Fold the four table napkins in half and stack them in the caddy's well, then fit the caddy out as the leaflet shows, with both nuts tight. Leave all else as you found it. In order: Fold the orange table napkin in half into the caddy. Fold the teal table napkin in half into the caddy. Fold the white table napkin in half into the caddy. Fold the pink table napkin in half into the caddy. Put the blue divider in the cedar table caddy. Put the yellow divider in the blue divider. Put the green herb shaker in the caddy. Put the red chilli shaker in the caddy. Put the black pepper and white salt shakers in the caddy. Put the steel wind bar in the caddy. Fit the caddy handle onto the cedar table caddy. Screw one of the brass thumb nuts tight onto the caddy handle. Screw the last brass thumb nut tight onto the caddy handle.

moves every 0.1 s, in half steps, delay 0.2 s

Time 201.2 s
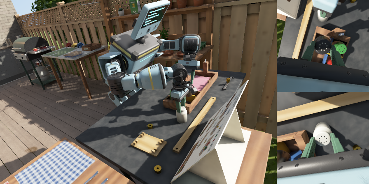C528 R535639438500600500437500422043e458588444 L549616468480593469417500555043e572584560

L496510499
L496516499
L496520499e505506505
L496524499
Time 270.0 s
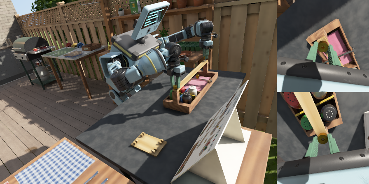C528 R534619466500600500566500425028e462589454 L607614558500600500511500401028e601579632

R501500498500576500500
R501500498500576500500
R500500500500576500500
R500500500500576500500
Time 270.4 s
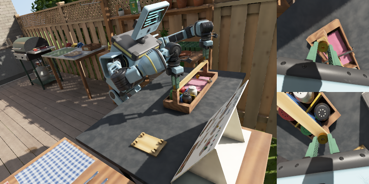C528 R534619466500600500519500402028e462589454 L607614558500600500511500401028e601579632

R500500500501576498500
R500500500501576498500
R500500500500576500500
R500500500500576500500
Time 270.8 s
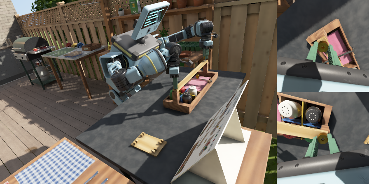C528 R534619466500600500470500405028e462589454 L607614558500600500511500401028e601579632

R500500500500576500500
R500500500500576500500
R500500500501576498500
R500500500501576498500
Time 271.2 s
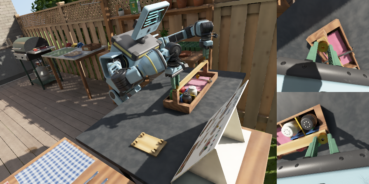C528 R534619466500600500419499441028e463590454 L607614558500600500511500401028e601579632

R500500500500576500500
R500500500500576500500
R500500500501576498500
R500500500500576500500
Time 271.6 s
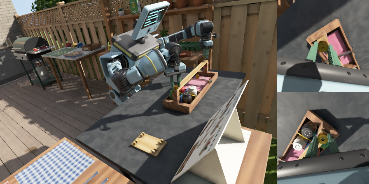C528 R534619466500600500400500493028e463590454 L607614558500600500511500401028e601579632

R500500500500576500500
R500500500501576498500
R500500500500554500500
R500500500500524500500
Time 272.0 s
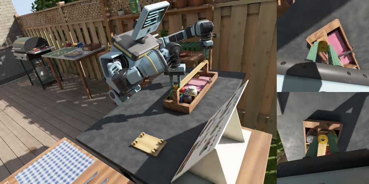C528 R534619466500600500412500548028e463591454 L607614558500600500511500401028e601579632

hold
hold
R500500500500500500515e512538503
Re515544504
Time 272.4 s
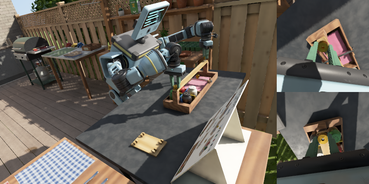C528 R534619466499600500422500562028e463591454 L607614558500600500511500401028e601579632

R500502500
hold
hold
hold
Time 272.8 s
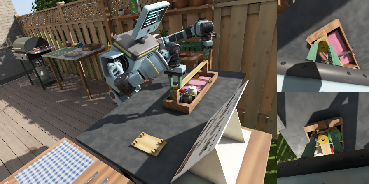C528 R534619466500600500422500563043e465596455 L607614557500600500511500401028e601578632

R500500500500500500497
hold
R500500500500500500497
hold
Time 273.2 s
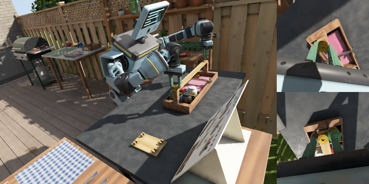C528 R534619466499600500422500563040e465596455 L607614558500600500511500401028e601578632

R500500500500500500497
hold
R500500500500500500497
hold
